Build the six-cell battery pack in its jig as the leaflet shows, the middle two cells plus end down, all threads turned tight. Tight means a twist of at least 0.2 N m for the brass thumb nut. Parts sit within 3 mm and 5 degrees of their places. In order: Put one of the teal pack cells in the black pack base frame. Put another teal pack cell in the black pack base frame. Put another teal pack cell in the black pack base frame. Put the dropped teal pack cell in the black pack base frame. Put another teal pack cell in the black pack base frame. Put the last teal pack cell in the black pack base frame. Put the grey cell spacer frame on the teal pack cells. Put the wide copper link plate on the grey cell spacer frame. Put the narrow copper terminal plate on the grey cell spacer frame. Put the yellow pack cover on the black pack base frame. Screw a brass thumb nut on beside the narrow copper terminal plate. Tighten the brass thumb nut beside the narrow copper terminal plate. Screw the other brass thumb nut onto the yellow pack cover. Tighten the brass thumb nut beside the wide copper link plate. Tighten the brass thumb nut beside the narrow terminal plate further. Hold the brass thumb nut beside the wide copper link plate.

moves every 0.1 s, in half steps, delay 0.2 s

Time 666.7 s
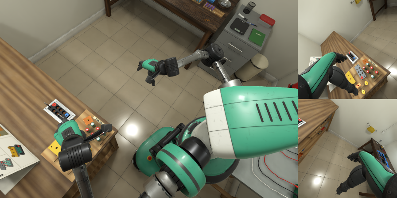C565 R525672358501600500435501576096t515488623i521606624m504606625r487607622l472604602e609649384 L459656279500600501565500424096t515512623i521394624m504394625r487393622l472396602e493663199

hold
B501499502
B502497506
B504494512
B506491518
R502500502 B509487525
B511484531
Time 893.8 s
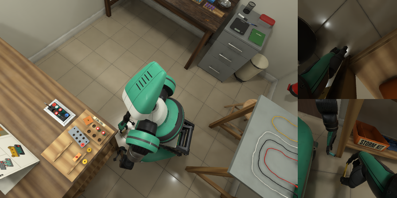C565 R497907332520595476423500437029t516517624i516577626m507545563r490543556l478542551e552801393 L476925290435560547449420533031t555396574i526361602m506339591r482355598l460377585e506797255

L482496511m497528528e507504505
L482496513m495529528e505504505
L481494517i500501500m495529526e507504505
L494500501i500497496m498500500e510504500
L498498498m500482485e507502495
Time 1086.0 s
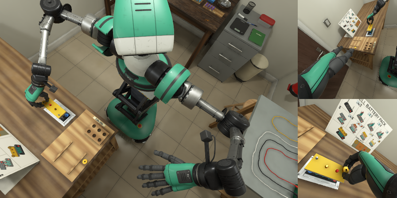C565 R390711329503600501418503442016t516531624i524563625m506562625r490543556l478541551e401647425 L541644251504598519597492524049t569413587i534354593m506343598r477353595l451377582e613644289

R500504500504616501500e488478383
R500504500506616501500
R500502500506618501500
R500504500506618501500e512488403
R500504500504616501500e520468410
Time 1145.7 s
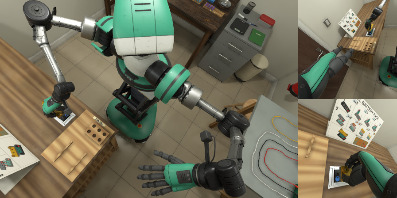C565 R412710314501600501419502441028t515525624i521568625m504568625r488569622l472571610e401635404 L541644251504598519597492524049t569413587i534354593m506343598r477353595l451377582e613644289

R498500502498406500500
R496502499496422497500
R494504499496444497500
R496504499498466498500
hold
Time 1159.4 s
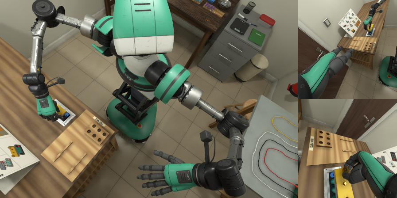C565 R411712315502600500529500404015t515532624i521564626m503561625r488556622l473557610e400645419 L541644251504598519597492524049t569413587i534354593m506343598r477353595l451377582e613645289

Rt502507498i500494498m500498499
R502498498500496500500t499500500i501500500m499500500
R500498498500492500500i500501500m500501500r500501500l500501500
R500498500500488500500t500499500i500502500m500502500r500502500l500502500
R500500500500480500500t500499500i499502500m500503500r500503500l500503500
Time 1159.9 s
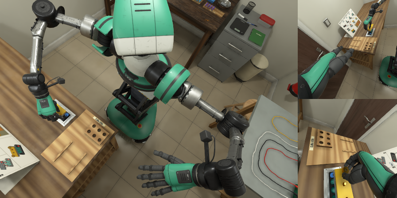C565 R411711314502600500532500405019t515530625i521565626m503562626r488556622l473558610e400645418 L541644251504598519597492524049t569413587i534354593m506343598r477353595l451377582e613645289

R500500500500468500500t500498500i500503500m500504500r500504500l500504500
R500500500500444500500t500494500i500504500m500506500r500511500l500510500
R498500502500416500500t500495499i500502499m501504499r500509500l500510500e493508444
R498500500498398500500t500497499r500508500
R498498500498392500500l500504499
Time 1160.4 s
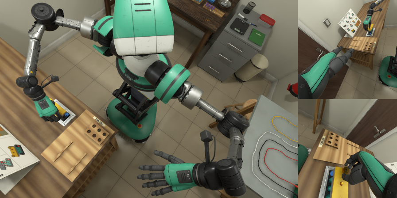C565 R411711315502600501560500420027t515526625i521569626m503568626r488564622l472565610e399646414 L541644251504598519597492524049t569413587i534354593m506343598r477353595l451377582e613645289

R498500500498390500500
R498498500500390500500
R500500500500392502500i500499500
R500500500500392502500e525496405
R500500500500418502500
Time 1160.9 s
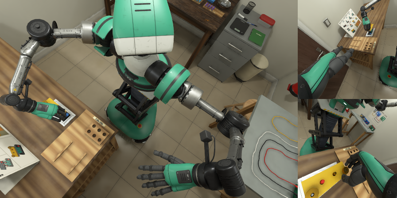C565 R410711314502600500600498505029t515525624i521569625m504569625r488569622l472571609e400649392 L541644251504598519597492524049t569413587i534354593m506343598r477353595l451377582e613644289

R498498500502460502500
R498500502
hold
hold
hold
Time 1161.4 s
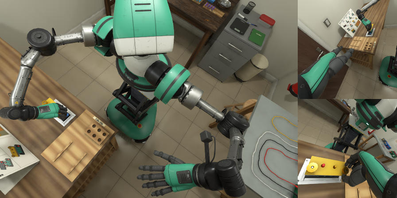C565 R410711314502600500587498550029t515525624i521568625m504569625r488569622l472571609e404649378 L541644251504598519597492524049t569413587i534354593m506343598r477353595l451377582e613645289

hold
R498500498
hold
hold
R502500502500498500500t500499500r500499500l500499500
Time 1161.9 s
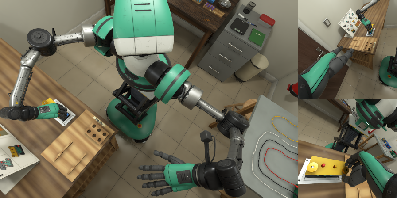C565 R410711314502600500587499549029t515525624i521568625m504569625r488569622l472571609e404649377 L541644251504598519597492524049t569413587i534354593m506343598r477353595l451377582e613645289

R502502500500494500500t500504500i500496500m500496500r500494500l500495500
R502502500500490500500
R502502500500488500500i500495500r500494500l500495500
R500500500500490500500t500503500i501500500m500496500r500494500l500495500
R500500500500502500500t500503501i500501500m500496501r500494500
R500500500500518500500r500494500l500496500
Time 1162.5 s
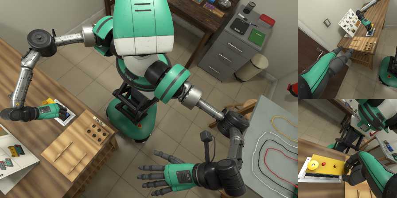C565 R410712314502600500584498555022t515528624i521565625m504565625r488563622l472566609e404649376 L541644251504598519597492524049t569413587i534354593m506343598r477353595l451377582e613645289

R500500502500548500500t500499500i500499500m499500500r500497500
R500500502500576500500t501507498i500495499m500499499r500501500
R500500502500592500500t502514495i500491498m500497498
R500498502500596498500t502522492i499488496m501495497
R502498502500596498500m500495498e486490589
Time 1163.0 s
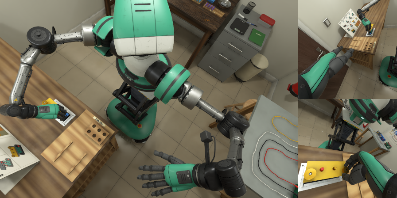C565 R410712314501600500596499528019t515530624i521565625m504563625r488557622l472561609e402649383 L541644250504598519597492524049t569413587i534354593m506343598r477353595l451377582e613645289

R502498500500596498500t504520493i499487496m500494498r500499500l500499500
R504496501500596500500
R502496500500596500500
R502498500500594500500t504518494i499488496
R502498500498588500500t504520493i499487496
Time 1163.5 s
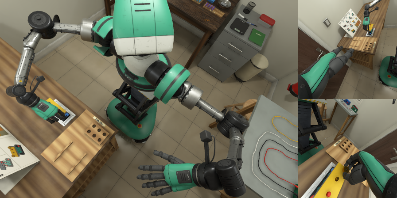C565 R410712314501600501584500445016t514532624i521564625m504562625r488558622l472560609e399648405 L541644251504598519597492524049t569413587i534354593m506343598r477353595l451377582e613645289

R502496500498556500500
R502496500498522500500
Rt504516495i499489497
hold
Rt503513496i500490497m501496499
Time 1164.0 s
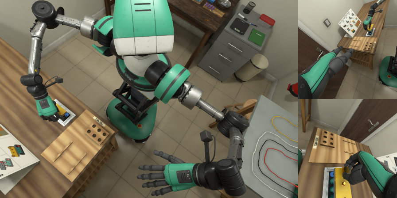C565 R411712314502600500539500408016t514532624i521564625m503562625r488558622l472560609e400645417 L541644251504598519597492524049t569413587i534354593m506343598r477353595l451377582e613645289

Ri500490497
R502496500
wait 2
R500494500500498500500t502509498i499494498m500498499
R500494502500494500500t500502500i500499500m500499500
R500494500500490500500t500499500i500501500m500501500r500501500l500501500
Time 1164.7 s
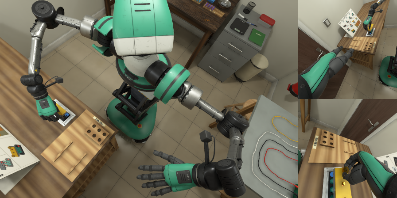C565 R411712314501600500539499408016t515532624i521564625m504562625r488558622l472560609e400645417 L541644251504598519597492524049t569413587i534354593m506343598r477353595l451377582e613645289

R500496500500486500500t500499500i500501500m500502500r500502500l500502500
R500494502500476500500t500498500i500502500m500502500r500503500l500503500
R500494502500462500500t500498500i500502500m500503500r500503500l500503500
R500494500500434500500t500496500i500504500m500504500r500504500l500504500
R498498498500408500500i500503500e494504424
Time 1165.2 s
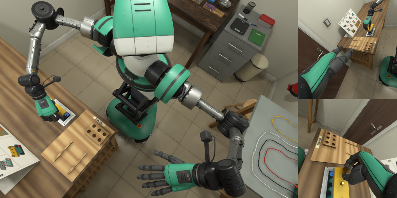C565 R411710314501600500552499415021t515529624i521567626m504564626r488560622l472562609e399646415 L541644251504598519597492524049t569413587i534354593m506343598r477353595l451377582e613645289

R498500498500394500500i500501500m500503500r500503500l500503500
R500500498500392500500r500507500l500506500
R500502498500392500500
R500500498500392500500
R500500500500392502500r500501500
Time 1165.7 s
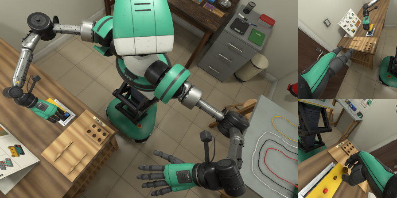C565 R410710314501600500596499474028t515526624i521569626m504569626r488565622l472567609e399648397 L541644251504598519597492524049t569413587i534354593m506343598r477353595l451377582e613644289

R500500500500392502500
R500500500500392502500e530490426
R502500500500392502500e530476436
R500498500499392504500e531458448
R500498500499392504500e528450464
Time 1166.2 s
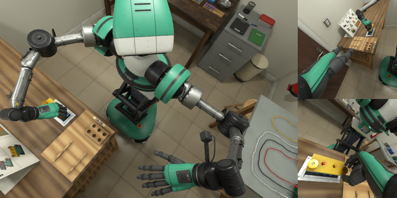C565 R411710314503600499569499572028t515526624i521569626m504569626r488569622l472571609e407647372 L541644251504598519597491524049t569413587i534354593m506343598r477353595l451377582e613644289

R500498502499392504500
R500498502499392504500
R500498502500394502500
R502500502500394502500e497468522
R502500502498392502500
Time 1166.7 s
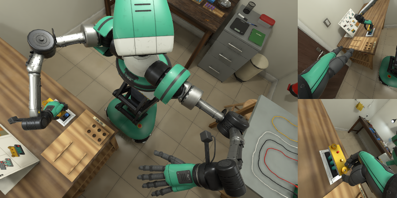C565 R411710314502600500489501599028t515526624i521569626m504569626r488569622l472571609e410639368 L541644250504598519597492524049t569413587i534354593m506343598r477353595l451377582e613645289

R502498502498392502500
R501500504500394502500
R502500502500394502500
R502500502498394500500
R500500502498398500500
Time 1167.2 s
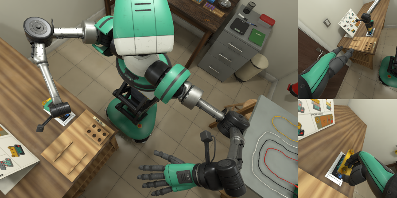C565 R411710314502600500412501547028t515526624i521569626m504569626r488569622l472571609e408632377 L541644251504598519597492524049t569413587i534354593m506343598r477353595l451377582e613644289

R500502502498420500500
R500506502498448500500
R500504500498474500500
hold
R500500500500500500500
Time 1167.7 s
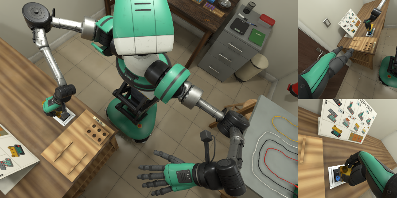C565 R411711315502600500404502471028t515526624i521569626m504569626r488569622l472571609e403632395 L541644251504598519597492524049t569413587i534354593m506343598r477353595l451377582e613644289

hold
hold
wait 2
R500502500
hold
hold
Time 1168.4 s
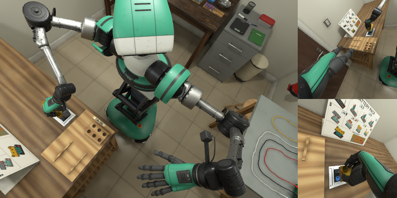C565 R411711315502600500405502468028t515526624i521569626m504569626r488569622l472571609e402632397 L541644251504598519597492524049t569413587i534354593m506343598r477353595l451377582e613644289

hold
R498502500500496500500t500505500i500494500m500494500r500494500l500495500
R498502498500492500500
R498502498500492500500i500493500m500494500r500494500l501495500
Rt500504500i500499499m500494499r500494500l501495500
Rt500499500m500494500r500494500l500495500
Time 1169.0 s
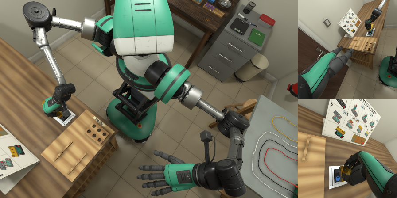C565 R411712314502600500406502465021t515529624i521566626m504565626r488565622l472567609e402632397 L541644251504598519597492524049t569413587i534354593m506343598r477353595l451377582e613644289

R502500500500502500500m500495500r500494500
R502500500500510500500t501507498i499493499m500499499l500495500
R502500500500522500500t502520494i499487497m500496497
R500500498500554500500t504531487i499481494m500492495
R500500498502588500500t504529488
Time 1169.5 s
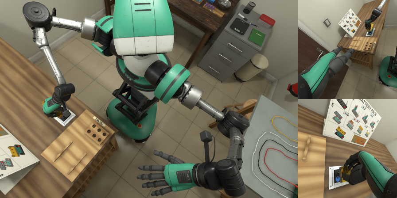C565 R411712314502600500405502468017t515530624i521564625m504561626r488556622l472560609e402632395 L541644251504598519597492524049t569413587i534354593m506343598r477353595l451377582e613644289

R500500498502606500500t504524491i499485495m501492497e522504410
R500500498502602500500t505526490i498482494
R500500500502566500500t506529488i498481493m501491497
Rt507531487i498480493m501490496
R498500502500504498500t507530487i498479492
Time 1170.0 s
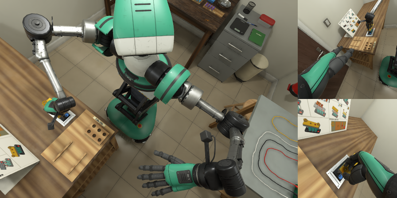C565 R411712314501600500407501537014t513533624i522563626m504560625r488556622l473558609e406633379 L541644250504598519597492524049t569413587i534354593m506343598r477353595l451377582e613645289

Rm501491496
hold
hold
R500500500
R500500500500512500500
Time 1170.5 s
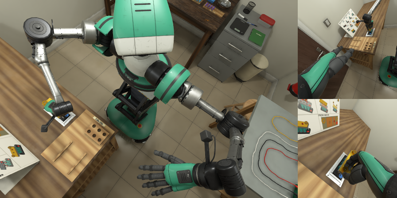C565 R411712314502600500412501547014t514532624i520564626m504560625r488556622l473558609e407634377 L541644251504598519597492524049t569413587i534354593m506343598r477353595l451377582e613645289

R498500502500530500500
R498500502500542500500t505528488i500481493m500493497
R498500500500548500500t504523491i500483494m500494497
R498500500500538500500t504526489i500482493
R498500500500520498500t505529488i499480493m501493497
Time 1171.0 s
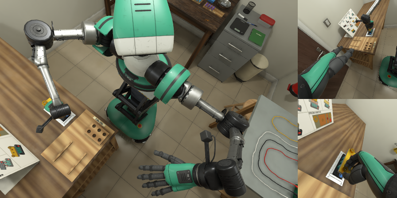C565 R411712314501600500424501565014t514532624i521564626m504560625r488556622l473558609e408636373 L541644250504598519597492524049t569413587i534354593m506343598r477353595l451377582e613645289

Rt506531486i498479492m501492497
hold
Rt507531486
R500500502500510500500
R500500500500528500500e509498483
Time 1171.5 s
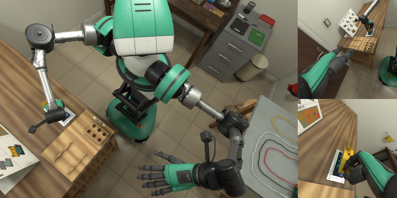C565 R411712314502600500433501574014t513533624i522563626m504560625r488556622l473558609e408637372 L541644251504598519597492524049t569413587i534354593m506343598r477353595l451377582e613645289

R500502500502542500500e514490478
R498500500502548500500
R498500500500538500500
R498500500500520500500
hold
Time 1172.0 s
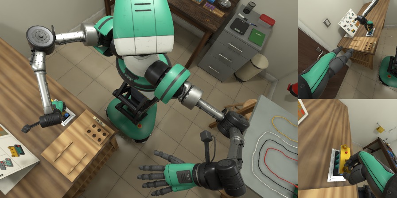C565 R411712314501600501454500589014t514533624i521563626m504560625r488556622l473558609e411636368 L541644251504598519597492524049t569413587i534354593m506343598r477353595l451377582e613645289

R500500502
hold
R500500502498510500500
R498500502500530500500
R498500502500544498500t508531487m501493497
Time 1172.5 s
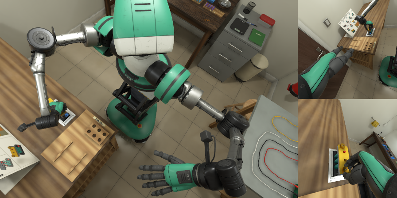C565 R411712314501600501463500593014t513533624i521563626m504560625r488556622l473558609e411637368 L541644250504598519597492524049t569413587i534354593m506343598r477353595l451377582e613645289

R498500500500548498500e503506492
R498500500500538500500
hold
hold
hold
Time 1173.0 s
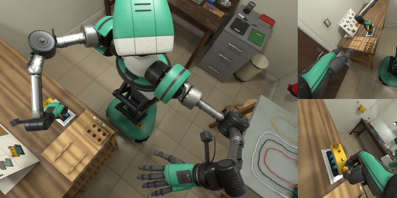C565 R411712313501600501496499600014t514532624i521563626m504560625r488556622l473558609e411639366 L541644250504598519597492524049t569413587i534354593m506343598r477353595l451377582e613645289

R498500502500520500500
R498500502500540500500
R498500502500550500500
R498500502500546498500
R498500502500530498500
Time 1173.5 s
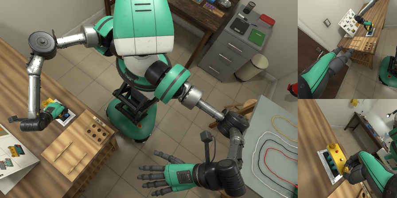C565 R411712313501600501514499599014t514532624i521563626m504560625r488556622l473558609e411640366 L541644250504598519597492524049t569413587i534354593m506343598r477353595l451377582e613645289

hold
Rt509531486i499478491m500493497
hold
R500500502500504500500
R499500504500520500500
R497500504500538500500
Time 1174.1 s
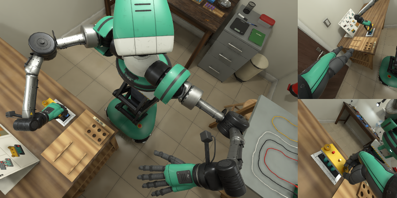C565 R411712313502600501531499595014t514533624i523563626m504560625r488556622l473558609e410642367 L541644250504598519597492524049t569413587i534354593m506343598r477353595l451377582e613645289

R498500502500546500500
R498500502500546500500
R497500504500530500500
Rt511530487i497478491
hold
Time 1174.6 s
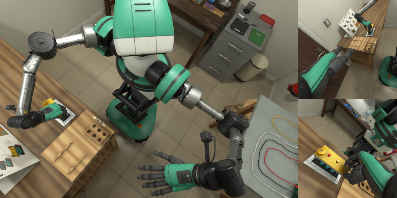C565 R411712313502600500560499580013t513533624i523563626m504560625r488556622l473558609e408644369 L541644250504598519597492524049t569413587i534354593m506343598r477353595l451377582e613645289

hold
R498500502500520500500
R498500502500540500500
R498500502500548500500t512530486i496477490m501495498
R497500504500546500500
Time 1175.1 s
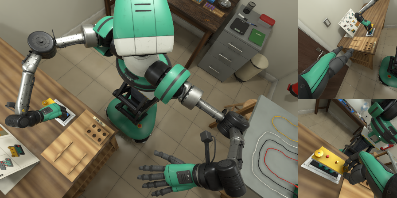C565 R411712313502600501568499573013t513533624i524563626m504559625r488556622l473558609e407644371 L541644250504598519597492524049t569413587i534354593m506343598r477353595l451377582e613645289

R498500502500530500500
hold
R500500502
hold
R500500502500504500500
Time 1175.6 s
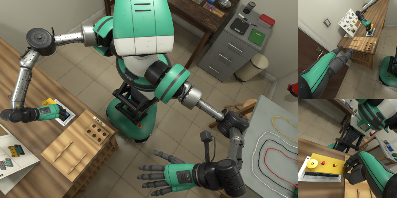C565 R410712313502600501584498553013t514533623i522564626m504559625r488556622l473558609e406645375 L541644250504598519597492524049t569413587i534354593m506343598r477353595l451377582e613645289

R498500502500520500500
R498500502500538500500e490496527
R497500504500548500500
R499500504500546500500
R499500504500530500500
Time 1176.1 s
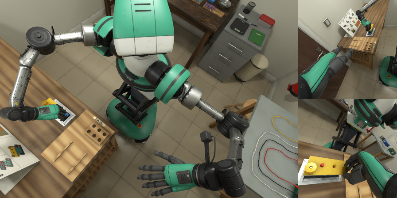C565 R410712313501600501593498538013t515533623i522564626m504559625r488556622l473558609e404644379 L541644250504598519597492524049t569413587i534354593m506343598r477353595l451377582e613645289

hold
Rt511529487i498475490m500495499
hold
R500500502500504500500
R500500502500520500500
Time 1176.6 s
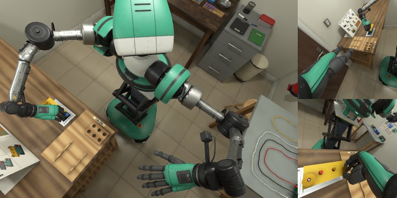C565 R410712313501600501598498521013t515533623i522564626m504559626r488556622l473558609e403644382 L541644250504598519597492524049t569413587i534354593m506343598r477353595l451377582e613645289

R500500502500538500500
R499500504500548500500
R499500504500546500500
R500500502500530500500
hold
